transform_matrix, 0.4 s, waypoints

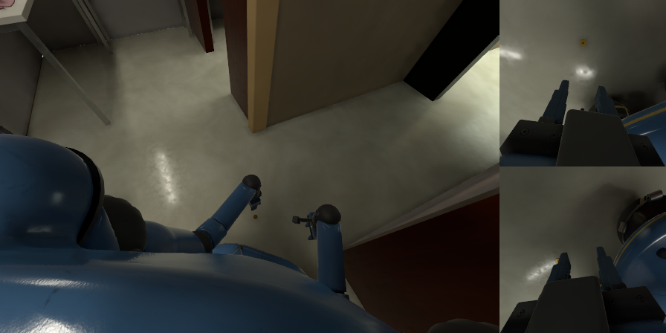R 364 -169 370, -1 -1 -100, -94 -35 1, 44. L 431 120 306, 0 0 -100, -71 -71 0, 44. Base. Head 18 58. Camera 96 22 1228, 50 16 -85, 31 -95 0
right matrix: 0.348 -0.938 -0.006 0.364 -0.938 -0.348 -0.005 -0.169 0.003 0.007 -1.000 0.370; gripper: 0.044
left matrix: 0.708 -0.706 -0.002 0.431 -0.706 -0.708 -0.002 0.120 0.000 0.003 -1.000 0.306; gripper: 0.044
base: 0.000 0.000 0.000
head: 0.310 1.017

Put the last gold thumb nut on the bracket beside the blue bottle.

right matrix: 0.348 -0.938 -0.005 0.364 -0.938 -0.348 -0.005 -0.169 0.003 0.007 -1.000 0.370
left matrix: 0.708 -0.706 -0.001 0.430 -0.706 -0.708 -0.002 0.120 0.001 0.002 -1.000 0.307
base: 0.015 -0.001 -0.053
head: 0.308 1.017
